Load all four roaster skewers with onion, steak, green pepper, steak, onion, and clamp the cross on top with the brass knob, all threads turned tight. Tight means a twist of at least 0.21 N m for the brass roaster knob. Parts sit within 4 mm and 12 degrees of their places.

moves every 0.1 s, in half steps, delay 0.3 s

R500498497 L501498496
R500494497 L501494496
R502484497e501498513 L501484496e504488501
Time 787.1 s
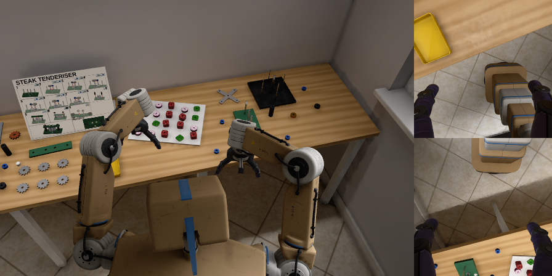C551 R532765425500600500400500509126t500426646i500574647e566689380 L438765457500600500600500491126t500575646i500426647e426698401

R502470497e505490518 L501470496e503472500
R501458496e500478517 L501458496e506466502
R501450496e495472514 L501450496e515468503
R500444497e493468510 L501444496e520470507
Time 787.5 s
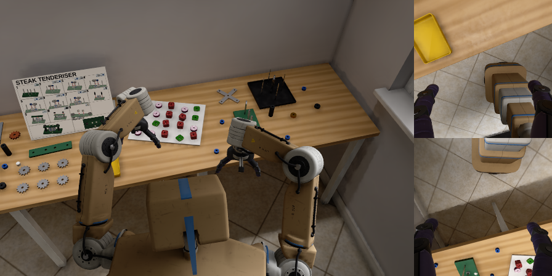C551 R532762425500600500400500509126t500426646i500574647e566689380 L438762457500600500600500491126t500575646i500426647e426696400

R500446497e490464508 L501446496e517470507
R500450497e492460504 L501450496e514466505
R501456496e493460503 L499456494e509464504
R501456496e494460501 L499456494e509466504
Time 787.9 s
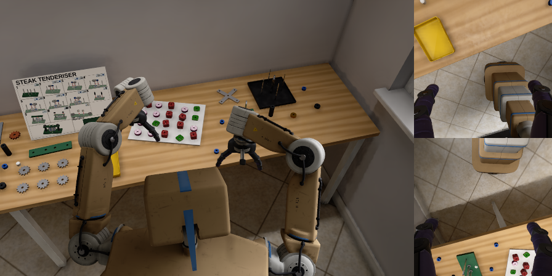C551 R531750425500600500400500509126t500426646i500574647e567680383 L438750457500600500600500491126t500575646i500426647e428686400

R502454497e494460501 L501454496e509466504
R501452498e494458501 L501454496e509466504
R500454497e494458501 L501454496e509466504
R501456496e496460502 L501456496e507466505
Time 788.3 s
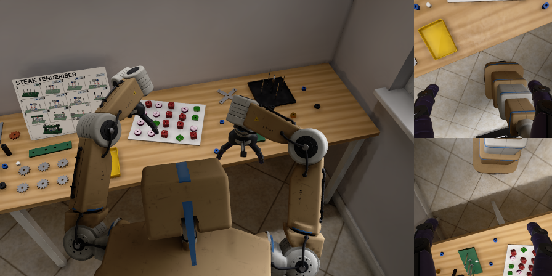C551 R531741425500600500400500509126t500426646i500574647e566673383 L438741457500600500600500491126t500575646i500426647e429679401

R501460496e499462504 L501462496e507466505
R501472496e501472506 L499474494e501474506
R500488497e499488504 L499488494e501490506
Re496500502 Le503502502
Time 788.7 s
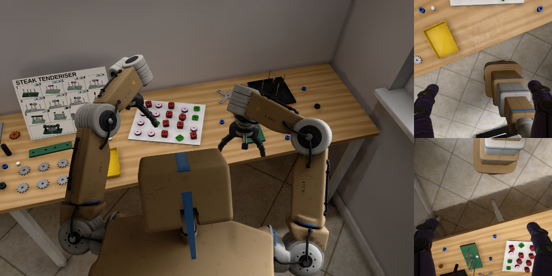C551 R532732425500600500400500509126t500426646i500574647e566663383 L438732457500600500600500491126t500575646i500426647e430670401

hold
hold
hold
hold
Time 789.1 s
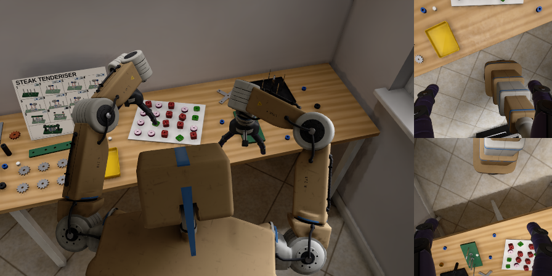C551 R531730425500600500400500509126t500426646i500574647e567659383 L438730457500600500600500491126t500575646i500426647e429666402

R502498497 B500499502
B501497508
B503495514
B504492520
B504490527
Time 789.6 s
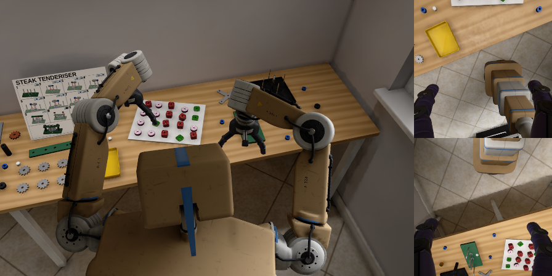C551 R531729425500600500400500509126t500426646i500574647e567659383 L438729457500600500600500491126t500575646i500426647e430666401

B505488533
B507485539
B508483545
B509481551
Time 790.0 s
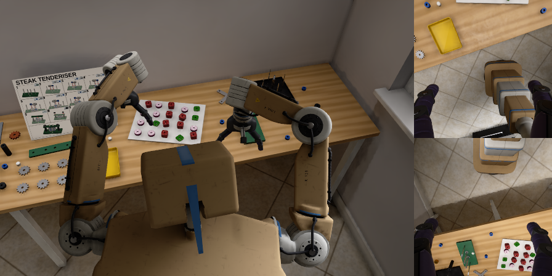C551 R528730429500600500400500502126t500426646i500574647e567659392 L433730454500600500600500498126t500575646i500426647e428666398

B510480554
B511478560
B512476565
B513475568
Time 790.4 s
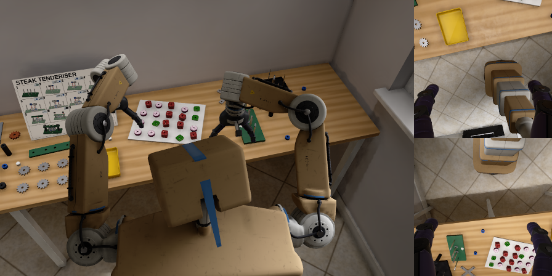C551 R523730436500600500401500490126t500426646i500574647e566659402 L425729449500600500599500510126t500575646i500426647e428666393

B514473573
B514472576
B514471578
B515470582
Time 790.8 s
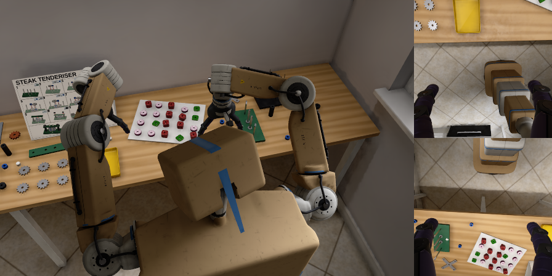C551 R511729445500600500405500468126t500426646i500574647e559659424 L413729437500600500595500532126t500575646i500426647e428666382

B516470582
B516470583
B516469585
B516469585
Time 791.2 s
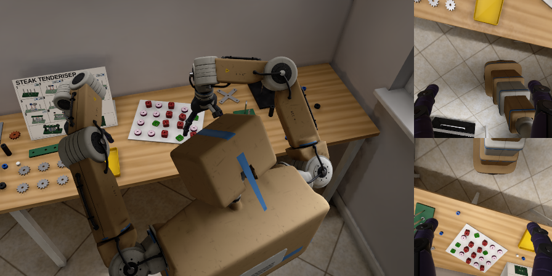C551 R496730453500600500416500446126t500426646i500574647e548659444 L403729421500600500584500554126t500575646i500426647e430666371

B516469584
B516470583
B516469584
B515471580
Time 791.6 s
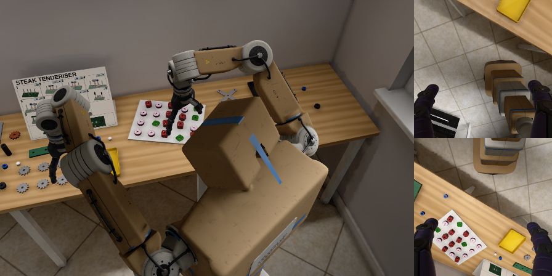C551 R479730457501600500432500427126t500426646i500574647e531659461 L396729402500600500568500573126t500575646i500426647e436666360

B515471580
B514472577
B513473573
B513473571
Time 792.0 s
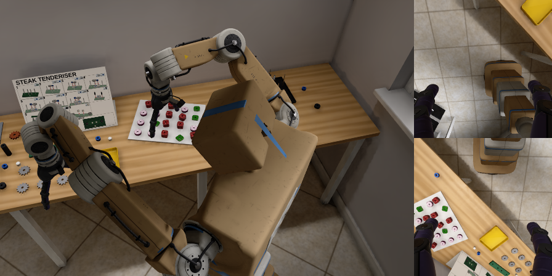C551 R461730456501600500452500412126t500426646i500574647e510659473 L395729382500600500547500588126t500575646i500426647e444666352

B512476565
L506500499 B512477563
B510479557
B509481551
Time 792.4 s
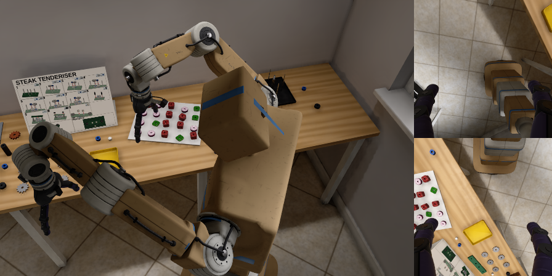C551 R447729451500600500473500404126t500426646i500574647e492659479 L398729365500600500527500596126t500575646i500426647e452666346

B509483547
B507485541
B506487535
B505489529
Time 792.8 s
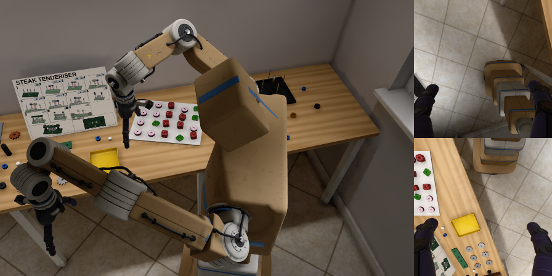C551 R436729446500600500489500401126t500426646i500574647e477659480 L403729353500600500511500599126t500575646i500426647e459666343

B504491522
B503493516
B501496510
hold
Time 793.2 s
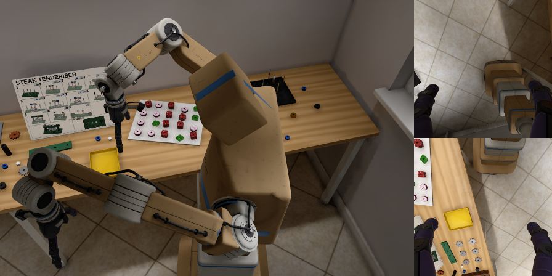C551 R431730442500600500498500400126t500426646i500574647e470659480 L406729346500600500501500600126t500575646i500426647e462666342

hold
hold
hold
R502500504500502500500t500501500i500499500
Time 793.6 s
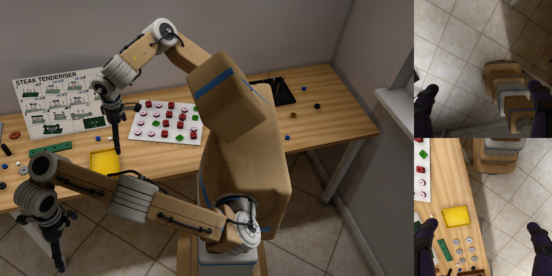C551 R429730441500600500502500400126t500426646i500574647e467659480 L408729344500600500498500600126t500575646i500426647e464666342

R499502509500510500500t500512500i500488500
R494506515500518500500e500500503
R490512522498526499500t500510499i500490499e503498507
R487514525498530499500t500507499i500490499e499502509
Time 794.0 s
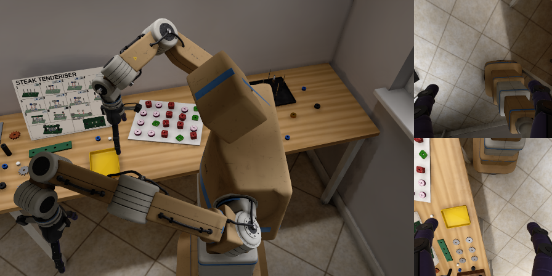C551 R429730441500600500500500400126t500427646i500572647e466659481 L408729344500600500498500600126t500575646i500426647e464666342

R487516530498534499500t500506500i500489500e496504509
R484516533500538500500t500505500i500488500e498502510
R484516533500538500500t500506500i500488500e495504511
R484518533498538499500t500507500i500488500e489512512
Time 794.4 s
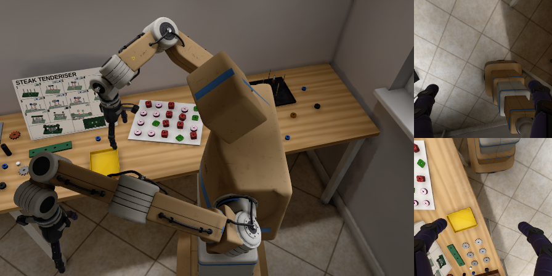C551 R426733446502600500480500402098t500441646i500556646e467659483 L408729344500600500498500600126t500575646i500426647e464666342

R484518533498538499500t500508500i500488500
R483518535498538499500t500508500i500488500
R483518535500540500500t500508500i500488500
R484520533500540500500t500508500i500495500
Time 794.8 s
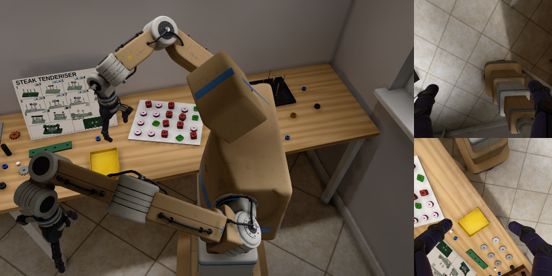C551 R422737453503600499453500412076t500449646i500542647e466661487 L408729344500600500498500600126t500575646i500426647e464666342

R486520534498538499500t500510500i500496500
R486520534498538499500t500512500e490516515
R485520536500538500500t500503500i500493499e494510513
R485520536500538500500t500512497i500477493e491516513
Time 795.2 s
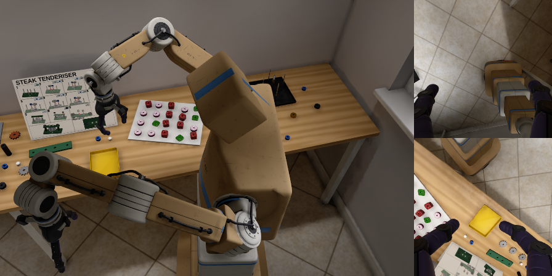C551 R417742460503600497429500429054t500460646i500531647e463665492 L408729344500600500498500600126t500575646i500426647e464666342

R486520537498538499500t500505499i500494499e489524519
R485522539497538500500t500502501i500507502e489526519
R487522540497538500500
R487522540497538500500
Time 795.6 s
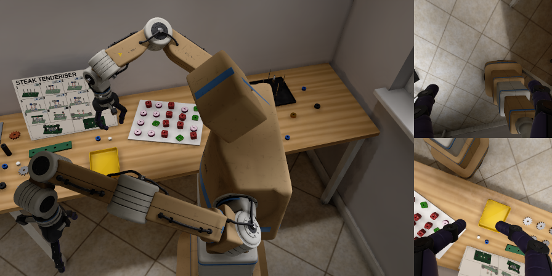C551 R413747468503600495412500453028t500472645i500517643e461668497 L408729344500600500498500600126t500575646i500426647e464666342

R487524542500538500500
R489524544500538500500i500501500
R491526545497538500500
R491528548497538500500
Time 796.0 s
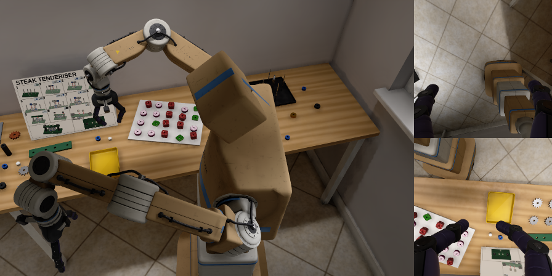C551 R410751476502600493403500477040t500471646i500527647e460672501 L408729345500600500498500600126t500575646i500426647e464666342

R492530553497540500500
R494530554499538502500
R494532557498538503500
R497534557498538503500
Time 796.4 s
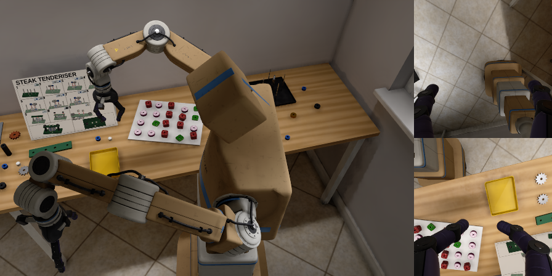C551 R407758486500600491400501506040t500471646i500528647e460678508 L408729345500600500498500600126t500575646i500426647e464666342

R501536562497538500500
R503538566497538500500
R505540569498538503500
R508542572498538503500
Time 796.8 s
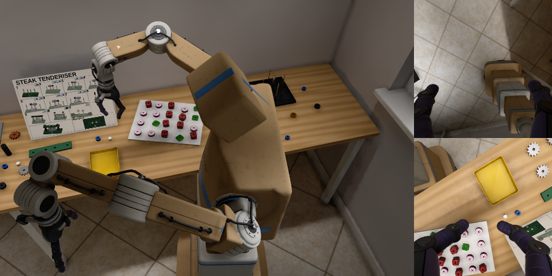C551 R405766498496599489406500534040t500471646i500528647e461685516 L408729345500600500498500600126t500575646i500426647e464666342

R514546578498538503500
R519548581498538503500
R525548583498540506500e529550542
R530550587498540506500
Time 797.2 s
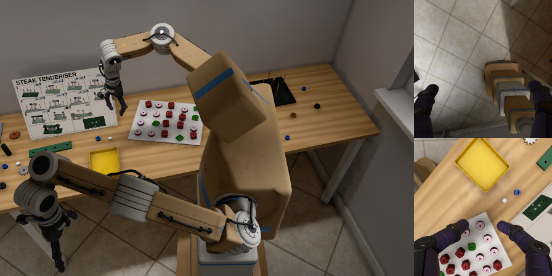C551 R405775514492599488420501560040t500471646i500528647e464692525 L408729345500600500498500600126t500575646i500426647e464666342

R536550588498538506500
R538550585499536504500
R542548583499534504500
R544550580499534504500
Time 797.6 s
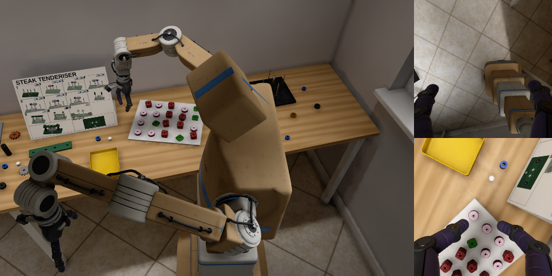C551 R410788535486598490444500583040t500471646i500528647e474704537 L408729345500600500498500600126t500575646i500426647e464666342

R542560573499530504500
R533564557499524504500
R522562538500516503500e502548494
R511548515500506503500e492544490
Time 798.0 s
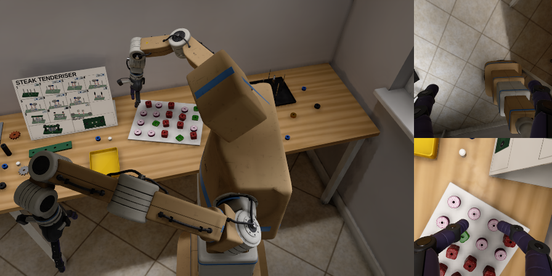C551 R419800554481598493467500594040t500471646i500528647e481711543 L408729345500600500498500600126t500575646i500426647e464666342

R508528503
R504506498
hold
hold
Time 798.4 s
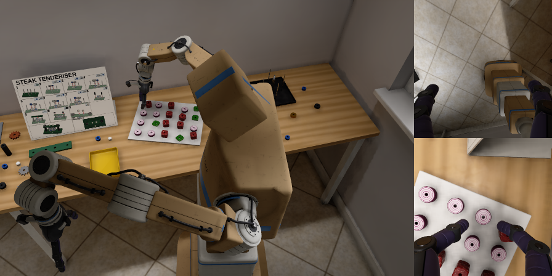C551 R423813561479598494476501597040t500471646i500528647e482719542 L408729345500600500498500600126t500575646i500426647e463666342

hold
hold
R502492494
R503490492
hold
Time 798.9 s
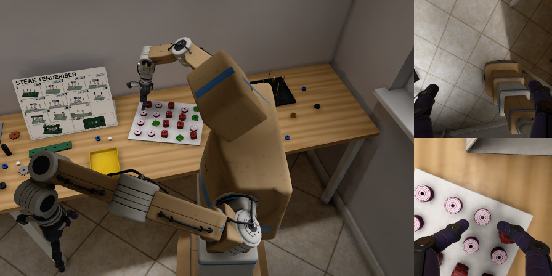C551 R422814561478597494476500597040t500471646i500528647e482719542 L408729345500600500498500600126t500575646i500426647e464666342

hold
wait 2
Re495518494
Re496526492
Re494526491
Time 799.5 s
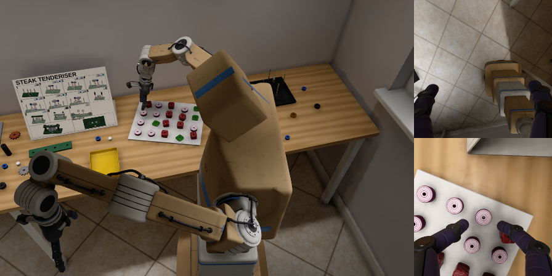C551 R422813561478597494476500597040t500471646i500528647e483719543 L408729345500600500498500600126t500575646i500426647e464666342

Re491524489
Re491522489
Re489522488
hold
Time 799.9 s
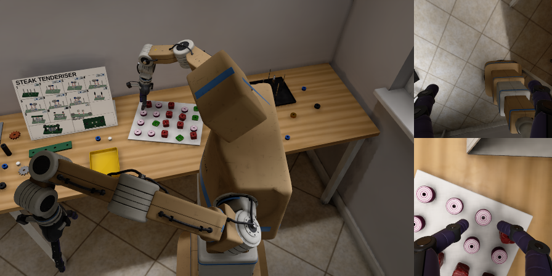C551 R422813561478597495476500597040t500471646i500528647e483724542 L408729345500600500498500600126t500575646i500426647e464666342

Re489520488
hold
Re492520487
R502494497
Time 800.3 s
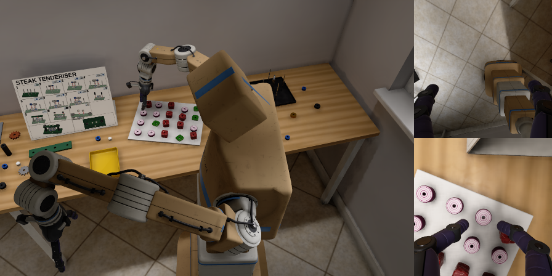C551 R422813561478597495476500597040t500471646i500528647e483728541 L408729345500600500498500600126t500575646i500426647e464666342

R506498495500502500500e491520489
Re494520488
hold
Re496514492
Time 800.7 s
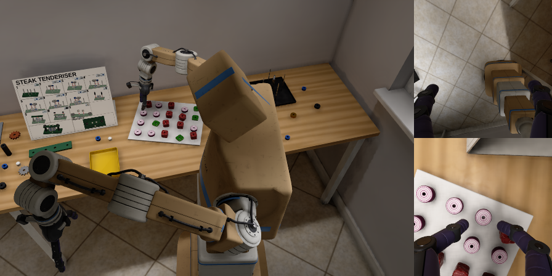C551 R422813561478597495476500597040t500471646i500528647e482731539 L408729345500600500498500600126t500575646i500426647e464666342

Re497520490
Re498522489
Re498522489
Re499524487
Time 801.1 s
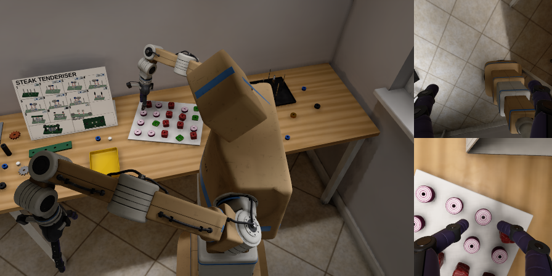C551 R422813561478597495477500597040t500471646i500528647e483734538 L408729345500600500498500600126t500575646i500426647e463666342

Re499524487
Re499524484
Re496520485
hold
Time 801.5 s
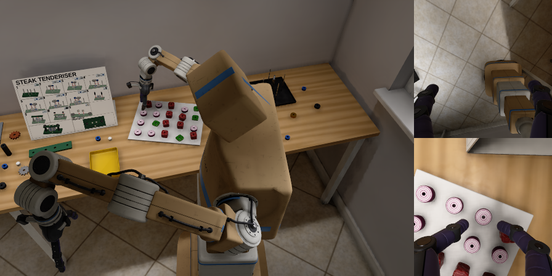C551 R422813561478597494477500597040t500471646i500528647e484740536 L408729345500600500498500600126t500575646i500426647e464666342

hold
R503512500
R504532501
R503544500500500500500
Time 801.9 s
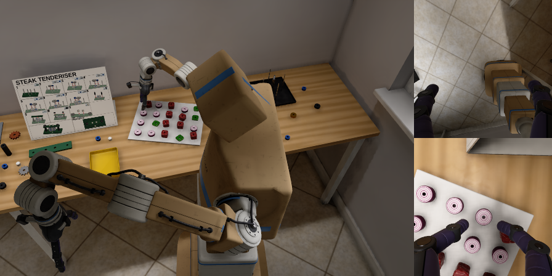C551 R422813561478597495477500597040t500471646i500528647e484743534 L408729345500600500498500600126t500575646i500426647e463666342

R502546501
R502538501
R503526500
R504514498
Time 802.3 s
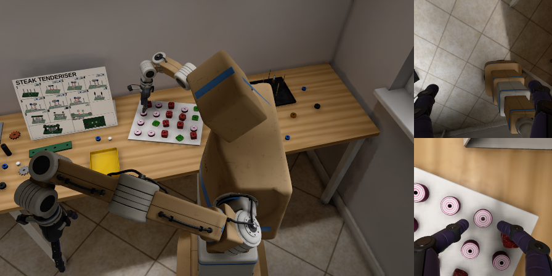C551 R422821561479597494476501597040t500471646i500528647e483744533 L408729345500600500498500600126t500575646i500426647e463666342

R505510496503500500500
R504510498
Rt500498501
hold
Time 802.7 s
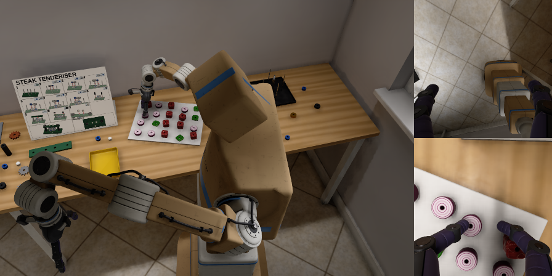C551 R422825562478597494477501597039t500472645i500528647e482743532 L408729344500600500498500600126t500575646i500426647e463666342

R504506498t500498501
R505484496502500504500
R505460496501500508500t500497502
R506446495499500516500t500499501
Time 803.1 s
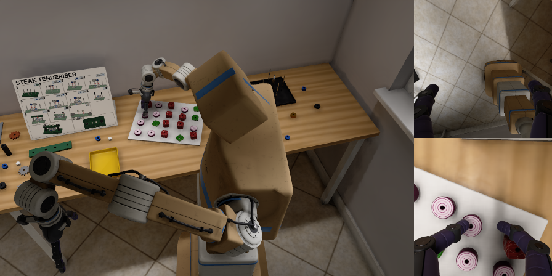C551 R422825562478597494476501597039t500472645i500528647e482743532 L408729344500600500498500600126t500575646i500426647e463666342

R512444489496500524500t500501500
R516454487492500529500
R516468487490500532500t500501499
R514484488490500532500
